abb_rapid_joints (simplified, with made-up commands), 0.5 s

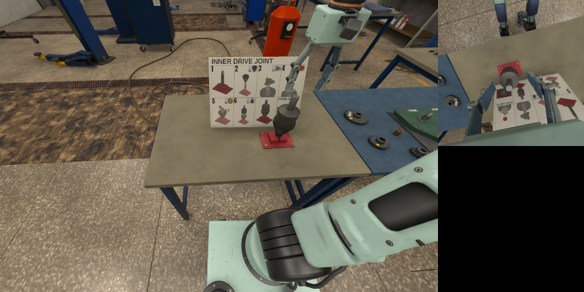R joints 83 33 97 88 -32 95 8, 432 -129 323, 0 1 -100, -8 100 1, 85. Torso joints 261. Base. Head 0 53. Camera -5 135 589, 61 0 -79, 0 -100 0
MoveAbsJ [82.6,32.9,96.9,87.9,-32.2,95.2,7.6], v10, fine, tool0;
g_MoveTo 85.5;
Set_torso [260.9];
Set_base [0.0,0.0,0.0];
Set_head [0.0,52.6];

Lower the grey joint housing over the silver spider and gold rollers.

MoveAbsJ [82.3,33.1,96.6,87.7,-32.4,95.1,7.5], v10, fine, tool0;
